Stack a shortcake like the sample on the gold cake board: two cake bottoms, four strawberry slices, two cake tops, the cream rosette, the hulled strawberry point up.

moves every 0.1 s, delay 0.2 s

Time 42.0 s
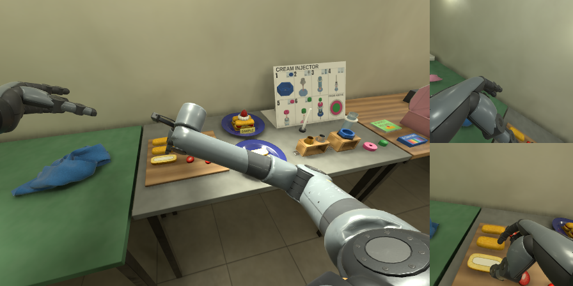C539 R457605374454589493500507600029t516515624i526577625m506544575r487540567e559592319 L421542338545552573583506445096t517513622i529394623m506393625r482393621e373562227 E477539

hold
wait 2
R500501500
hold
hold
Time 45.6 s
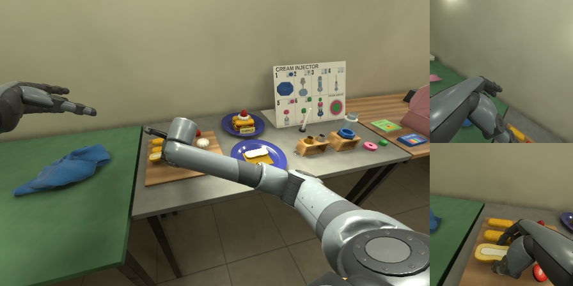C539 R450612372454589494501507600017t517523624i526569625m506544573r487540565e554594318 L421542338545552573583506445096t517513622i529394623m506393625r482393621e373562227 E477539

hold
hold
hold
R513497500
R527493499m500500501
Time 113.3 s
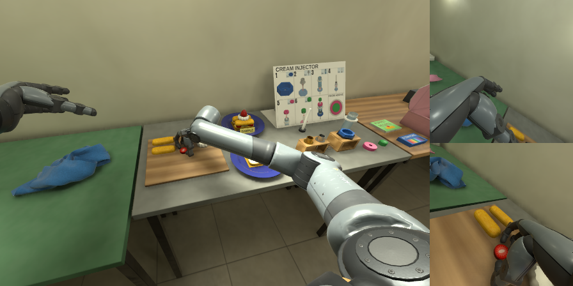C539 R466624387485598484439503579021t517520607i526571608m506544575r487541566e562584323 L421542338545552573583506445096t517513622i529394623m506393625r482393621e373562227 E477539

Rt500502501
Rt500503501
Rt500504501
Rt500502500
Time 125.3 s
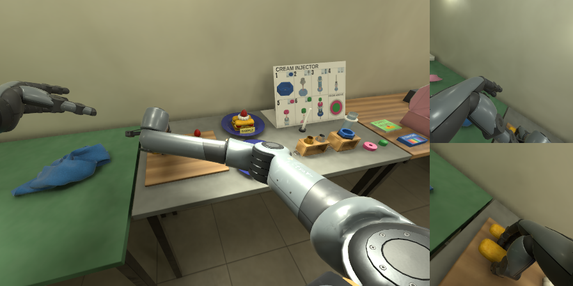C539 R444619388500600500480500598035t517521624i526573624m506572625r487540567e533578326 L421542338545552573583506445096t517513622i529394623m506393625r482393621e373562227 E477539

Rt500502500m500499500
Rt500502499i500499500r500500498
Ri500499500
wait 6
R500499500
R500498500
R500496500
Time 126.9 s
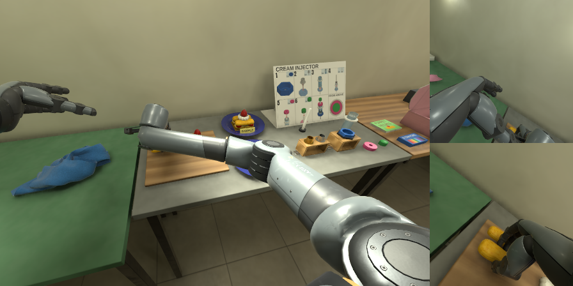C539 R444615388500600500480500598031t517523623i526571625m506570625r487540565e533577326 L421542338545552573583506445096t517513622i529394623m506393625r482393621e373562227 E477539

R500487500
hold
hold
hold
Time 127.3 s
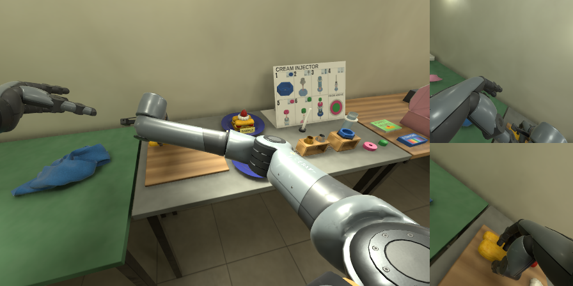C539 R444608388500600500480500598030t517523623i526571625m506570625r487540565e532574327 L421542338545552573583506445096t517513622i529394623m506393625r482393621e373562227 E477539

R511496499
R523492499
R534490499e534500503
R541490498500499500500e540499502
R544491498e542500499
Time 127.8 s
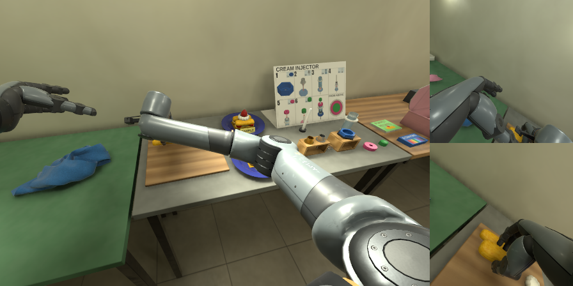C539 R451606387500600500480500598030t517523623i526571625m506570625r487540565e542574328 L421542338545552573583506445096t517513622i529394623m506393625r482393621e373562227 E477539

R544493498
R545494498
R545495498499499499500
R545497498
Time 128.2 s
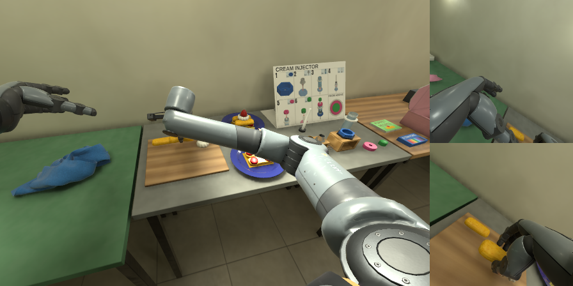C539 R470602387500600501479499598030t517523623i526571625m506570625r487540565e560575326 L421542338545552573583506445096t517513622i529394623m506393625r482393621e373562227 E477539

R545498498
R545498498500499500500e540492485
R545499498
R545500498
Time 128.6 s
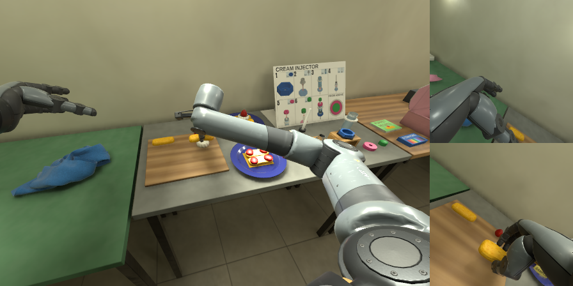C539 R487601386500600500479500598030t517523623i526571625m506570625r487540565e573574322 L421542338545552573583506445096t517513622i529394623m506393625r482393621e373562227 E477539

R544501498499499500500
R544502498
R545503498
R545504498500499499500
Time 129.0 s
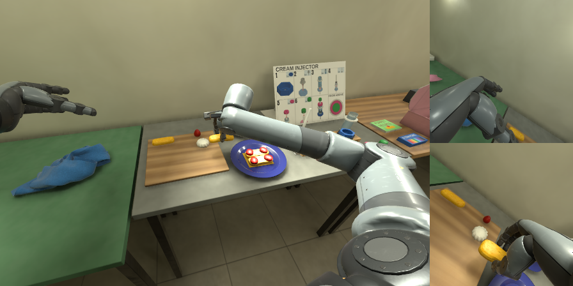C539 R507601385500600500477500597030t517523623i526571625m506570625r487540565e590570313 L421542338545552573583506445096t517513622i529394623m506393625r482393621e372562227 E477539

R544506498
R542507498e523472474
R539507499
R531506499
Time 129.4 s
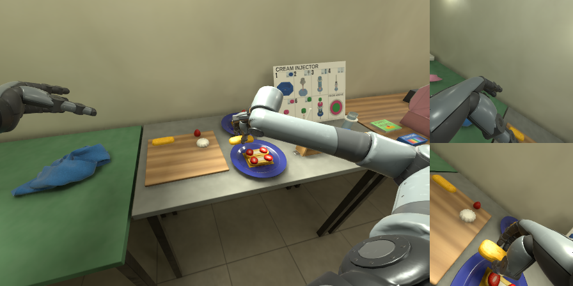C539 R529603384500600500476500597030t517523623i526571625m506570625r487540565e606558299 L421542338545552573583506445096t517513622i529394623m506393625r482393621e372562227 E477539

R522506499
R512504499
hold
hold
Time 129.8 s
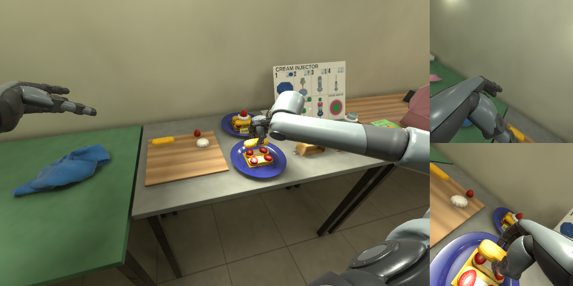C539 R541606383500600500476500597030t517523623i526571625m506570625r487540565e609551293 L421542338545552573583506445096t517513622i529394623m506393625r482393621e372562227 E477539

hold
R500510500
R500520499
R500520499
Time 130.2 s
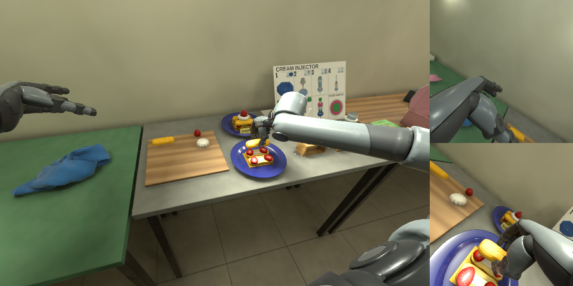C539 R542607383500600500476500597030t517523623i526571625m506570625r487540565e609550292 L421542338545552573583506445096t517513622i529394623m506393625r482393621e373562227 E477539

R500513500500499500500t500501500
R499506500t500499500i500501500m500501500
Rt500496500i500503500m500504500r500500501
Rt500495500i500505500m500506500r500500502
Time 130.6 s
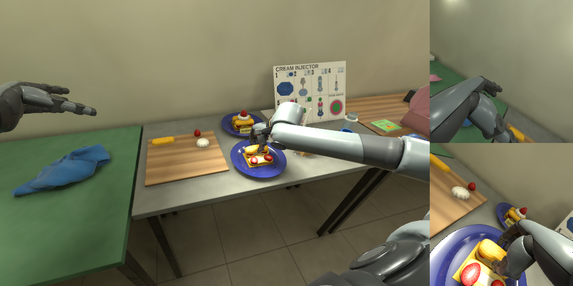C539 R542614383500600500475500597030t517523623i526571625m506570625r487540565e609554293 L421542338545552573583506445096t517513622i529394623m506393625r482393621e372562227 E477539

Rt500495500
hold
hold
hold
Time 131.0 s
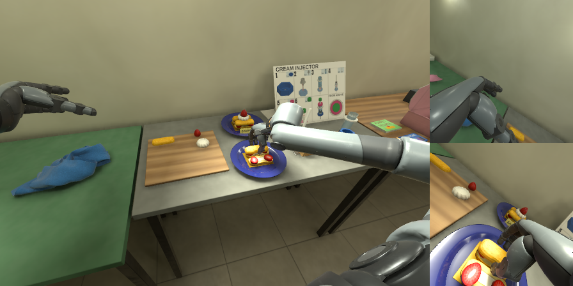C539 R542614383500600500475500597041t517518623i526576625m506576625r487540567e609555293 L421542338545552573583506445096t517513622i529394623m506393625r482393621e373562227 E477539

hold
R500488500501500501500
R496477500503500502500t500498500i500502500m500502500
R482474502509500503500
R468477504514500505500
R457483507516500506500
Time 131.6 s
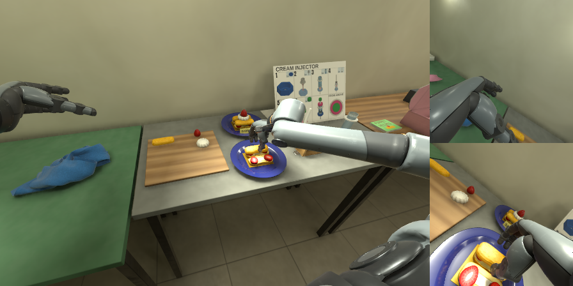C539 R541609383499600502475497597043t517517623i526576625m506576625r487540567e610552292 L421542338545552573583506445096t517513622i529394623m506393625r482393621e372562227 E477539

R452489508515500506500
R449493509514500506500
R448495509512499505500
R448497509509499504500e466533526
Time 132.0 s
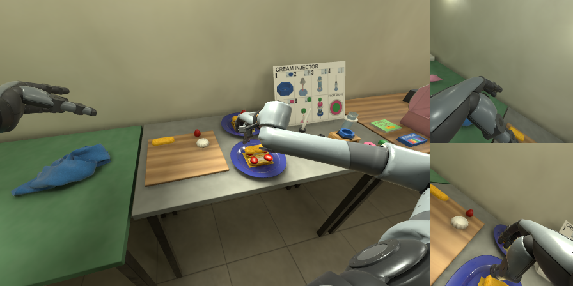C539 R524601387491597524477475594046t517516623i526578625m506578625r487540567e606564297 L421542338545552573583506445096t517513622i529394623m506393625r482393621e372562227 E477539

R448498510506500502500e461526527
R448499511e456520528
R448500511499499500500
R448501512496499499500
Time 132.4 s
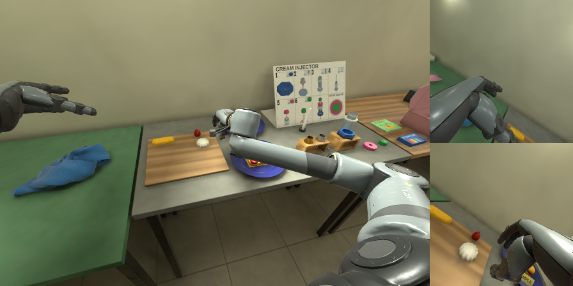C539 R501599392486592537478461589046t517516623i526578625m506578625r487540567e591580308 L421542338545552573583506445096t517513622i529394623m506393625r482393621e372562227 E477539

R448501512493500497500
R448502513490500496500
R448504514487500495500
R449506514485500494500
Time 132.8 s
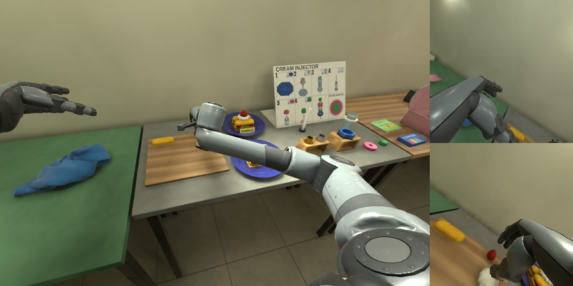C539 R477600397488594531477467591046t517516623i526578625m506578625r487540567e569584320 L421542338545552573583506445096t517513622i529394623m506393625r482393621e372562227 E477539

R452506513485500494500
R461506511487500495500
R471506508490500497500
R486503505494500499500
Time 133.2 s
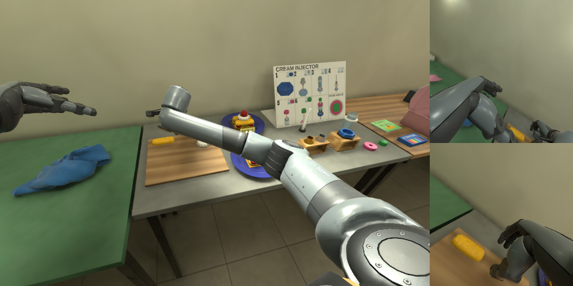C539 R455603402497599510474490596046t517516623i526578625m506578625r487540567e539576327 L421542338545552573583506445096t517513622i529394623m506393625r482393621e373562227 E477539

hold
hold
hold
hold
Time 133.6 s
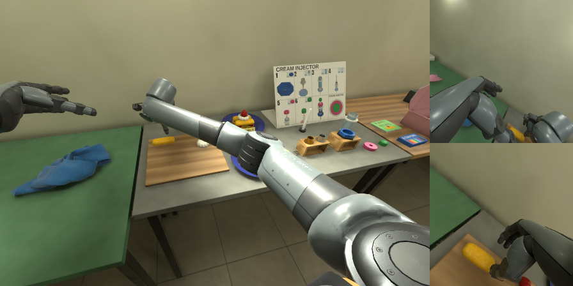C539 R447604404500600500474500596046t517516623i526578625m506578625r487540567e526571327 L421542338545552573583506445096t517513622i529394623m506393625r482393621e373562227 E477539

hold
R492507497
R485515495
R484523495
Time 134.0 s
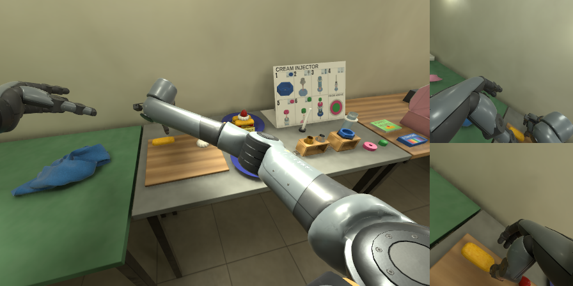C539 R447604404500600500474500597046t517516623i526578625m506578625r487540567e526571327 L421542338545552573583506445096t517513622i529394623m506393625r482393621e373562227 E477539

R487527496e489505496
R493524498
R498516500
R500512499
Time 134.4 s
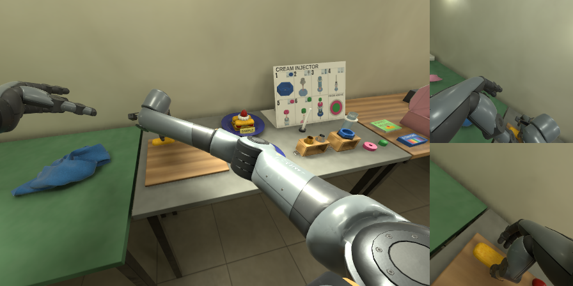C539 R441614402500600500474500597046t517516623i526578625m506578625r487540567e521573325 L421542338545552573583506445096t517513622i529394623m506393625r482393621e373562227 E477539

R501508500
R500504500
hold
hold
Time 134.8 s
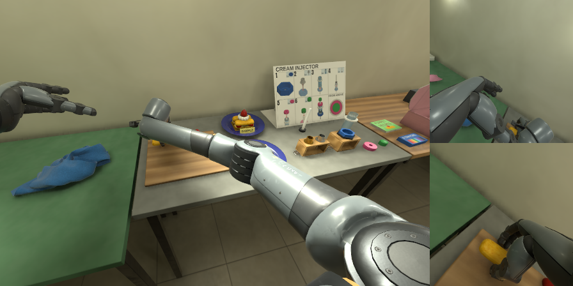C539 R440619402500600500474500597046t517516623i526578625m506578625r487540567e520575324 L421542338545552573583506445096t517513622i529394623m506393625r482393621e373562227 E477539

Rt500503500i500497500m500497500
Rt500506500i500495500m500494500
hold
Rt500504500i500495500m500494500
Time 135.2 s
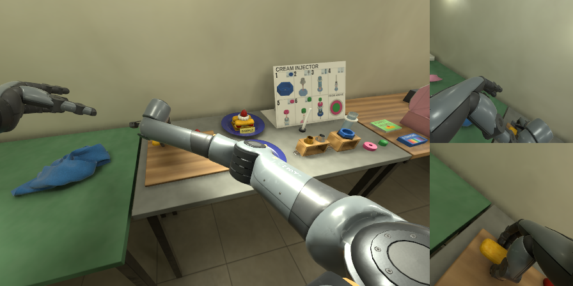C539 R440620402500600500474500597043t517517623i526576625m506576625r487540567e520575323 L421542338545552573583506445096t517513622i529394623m506393625r482393621e373562227 E477539

Rt500503500i500496500
Rt500503500
Rt500501500i500499500
Ri500499500m500498499r500500499
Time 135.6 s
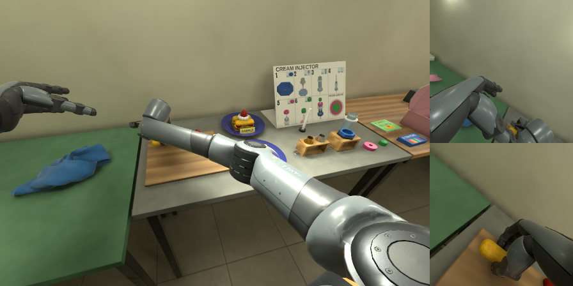C539 R440620402500600500474500597032t517522623i526571625m506570625r487540567e520575323 L421542338545552573583506445096t517513622i529394623m506393625r482393621e373562227 E477539

hold
hold
Rr500500499
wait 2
Rt500501500
hold
Rm500499500
Ri500499500
R500499500
Rm500499500
R500498500t500502500
R500496500
R500487500i500499500m500499500
R500478500m500498500
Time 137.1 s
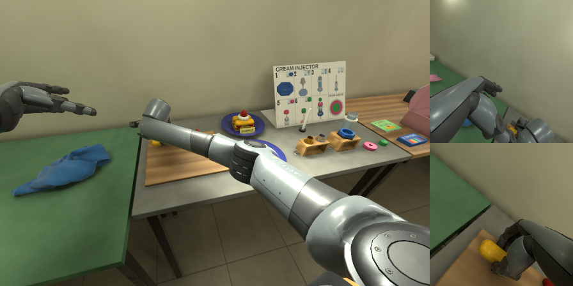C539 R440619402500600500474500597031t517522624i526570625m506568625r487540565e520575323 L421542338545552573583506445096t517513622i529394623m506393625r482393621e373562227 E477539

R501475500
R501479499t500502500i500498500
R500488499
hold
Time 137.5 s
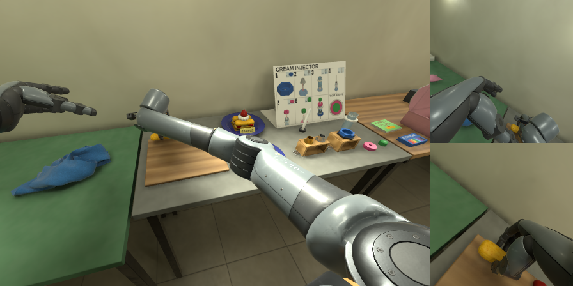C539 R441610402500600500474500597030t517522624i526569625m506567625r487540565e521572325 L421542338545552573583506445096t517513622i529394623m506393625r482393621e373562227 E477539

Rm500498500
hold
R502499499
R511496497t500502500i500499500
R522493494
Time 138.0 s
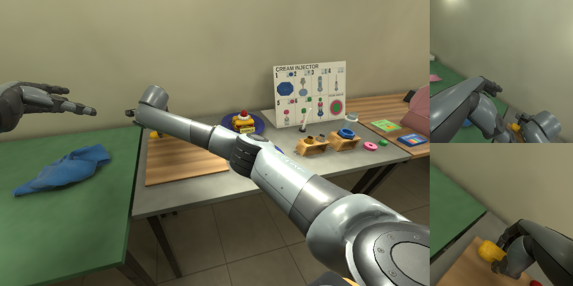C539 R440608402500600500474500597028t517522624i525568625m506566625r487540565e521571325 L421542338545552573583506445096t517513622i529394623m506393625r482393621e373562227 E477539

R533492490i500498500
R540491488t500503500m500498500e545509506
R543491487e547507503
R543492487i500498499r500500501
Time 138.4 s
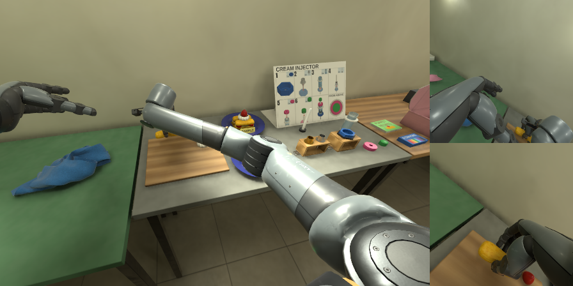C539 R449606399500600500474500597027t517523624i525568625m506566625r487540565e532574327 L421542338545552573583506445096t517513622i529394623m506393625r482393621e373562227 E477539

R543495487t500503499m500498499
R543496487499501499500
R544496487
R544497487
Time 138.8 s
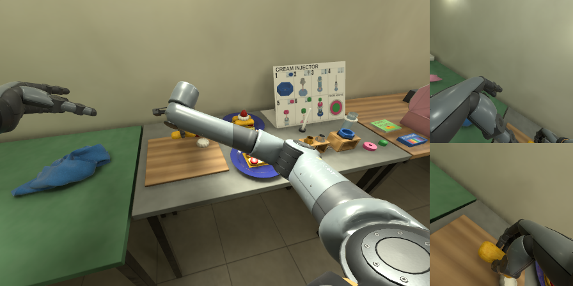C539 R470602393500600501474499597025t517524624i525566624m506564625r487540566e556579326 L421542338545552573583506445096t517513622i529394623m506393625r482393621e373562227 E477539

R544498486
R544499486
R544499487e542495482
R544500487
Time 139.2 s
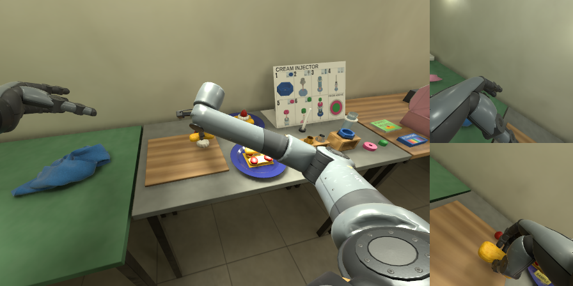C539 R487601388500600501475499597024t517525624i525566624m506564625r487540566e570580322 L421542338545552573583506445096t517513622i529394623m506393625r482393621e373562227 E477539

R544501487
R544502487
R543503487
R543504487
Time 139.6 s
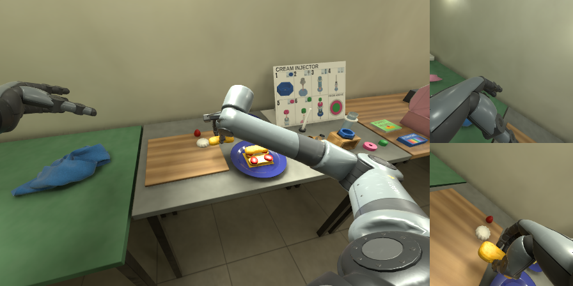C539 R506601382500600500475500597024t517525624i525566624m506564625r487540566e588578312 L421542338545552573583506445096t517513622i529394623m506393625r482393621e373562227 E477539

R543505487i500499500
R543505487
R541506488
R538507489
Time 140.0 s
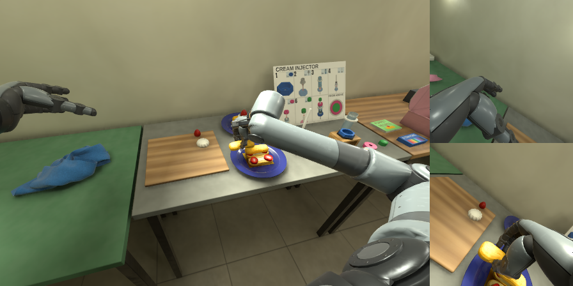C539 R526603376500600500475500597024t517525624i525566624m506564625r487540566e604572298 L421542338545552573583506445096t517513622i529394623m506393625r482393621e373562227 E477539

R530507491
R522506494
R512504497
hold
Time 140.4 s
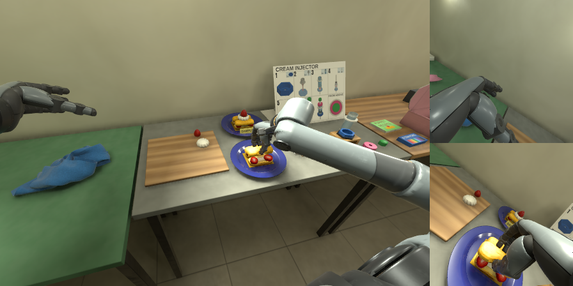C539 R543606371500600500475499597024t517525623i525566624m506564625r487540566e613570282 L421542338545552573583506445096t517513622i529394623m506393625r482393621e372562227 E477539

hold
hold
R500511500
R500521500
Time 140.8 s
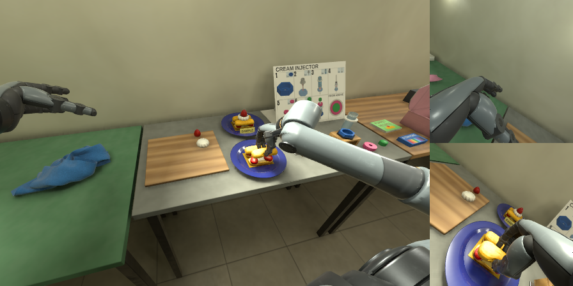C539 R545606370500600500475500597024t517525623i525566624m506564625r487540566e613571281 L421542338545552573583506445096t517513622i529394623m506393625r482393621e373562227 E477539

R500520500
R500513500m500499500
R500506500t500501500i500501500m500501500
Rt500498500i500504500m500505500
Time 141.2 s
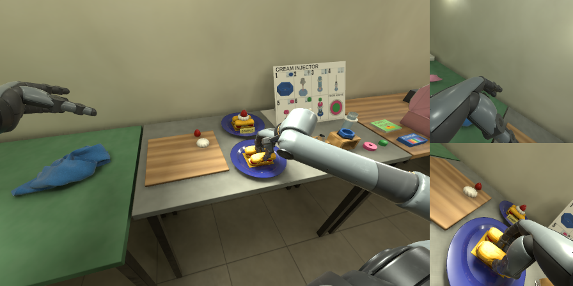C539 R545613370500600500475500597024t517525623i525566624m506564625r487540566e613573281 L421542338545552573583506445096t517513622i529394623m506393625r482393621e372562227 E477539

Rt500497500i501506500m500508500
Rt500497500m500507500r500500501
Rm500505500
Rm500502500
